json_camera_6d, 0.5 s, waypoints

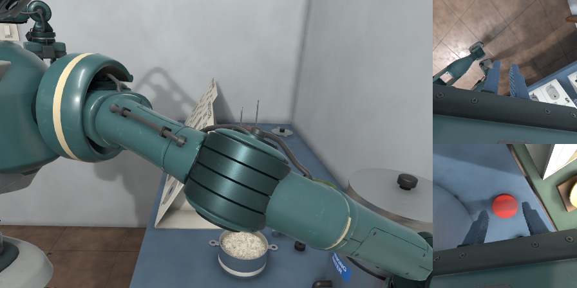R 268 345 470, -5 92 40, -36 36 -86, 58. L -545 -208 978, -5 93 37, 77 -20 61, 18. Base. Camera 521, 5 -93 -38
{"right": {"position": [0.268, 0.345, 0.470], "rotation": [0.932, 0.184, -0.312, -0.359, 0.356, -0.863], "gripper": 0.058}, "left": {"position": [-0.545, -0.208, 0.978], "rotation": [-0.640, -0.315, 0.700, 0.766, -0.202, 0.610], "gripper": 0.018}, "base": [0.000, 0.000, 0.000]}

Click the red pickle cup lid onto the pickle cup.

{"right": {"position": [0.267, 0.368, 0.479], "rotation": [0.935, 0.179, -0.305, -0.350, 0.349, -0.870], "gripper": 0.058}, "left": {"position": [-0.545, -0.207, 0.978], "rotation": [-0.641, -0.316, 0.700, 0.766, -0.202, 0.610], "gripper": 0.018}, "base": [0.000, 0.000, 0.000]}
